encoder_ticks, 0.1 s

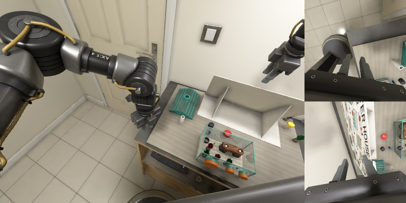R joints 146 63 -138 102 -81 11 67, 481 -544 1136, 21 -10 -97, -79 57 -23, 41. L joints 104 -7 -110 103 -66 9 48, 419 -33 962, -1 0 -100, 48 -88 0, 26. Torso joints 771. Base. Head -9 49. Camera 128 -12 1464, 65 -10 -75, -15 -99 0
3709,2768,473,3210,1123,2175,2805,41,3228,1973,800,3217,1297,2149,2589,26,771,0,0,2048,1949,2602

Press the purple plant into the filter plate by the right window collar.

3731,2825,460,3105,1095,2130,2873,41,3227,1973,800,3216,1297,2149,2588,26,771,0,0,2048,1948,2602
